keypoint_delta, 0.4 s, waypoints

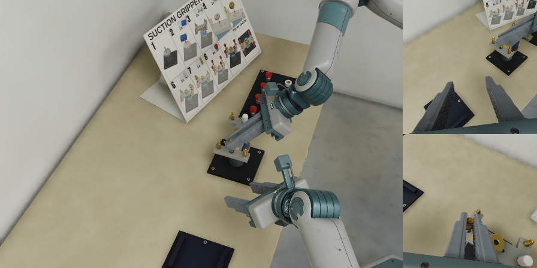R 87 1048 911, -70 71 -5, -7 0 100, 11. L 97 969 689, -41 68 61, 83 0 56, 58. Base. Camera 2062, 0 75 67, 100 -1 0

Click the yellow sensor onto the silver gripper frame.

R500501502500501511501501489 L500500501 B500500500
